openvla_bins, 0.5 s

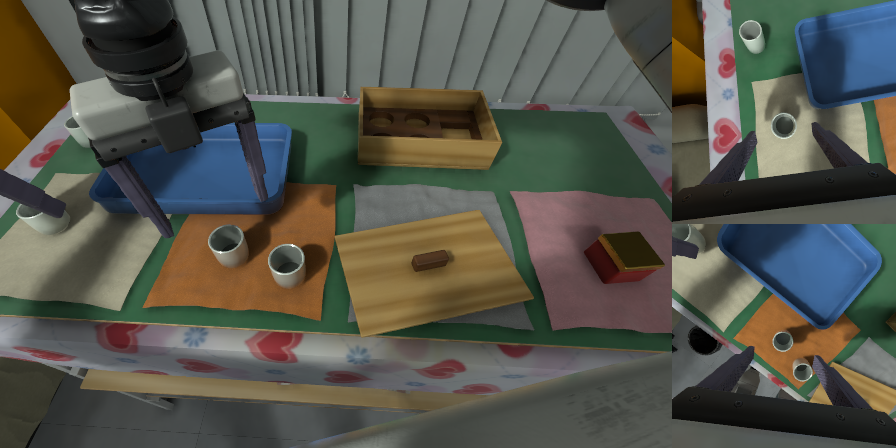R -150 -22 406, 0 60 80, 88 -39 29, 108. L -467 -26 486, 2 32 95, 100 4 -3, 101. Base. Head -12 53. Camera 459, 0 -60 -80

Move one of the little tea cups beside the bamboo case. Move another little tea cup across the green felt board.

124 158 178 128 123 122 195 128 136 151 129 128 128 185 128 128 128 128 128
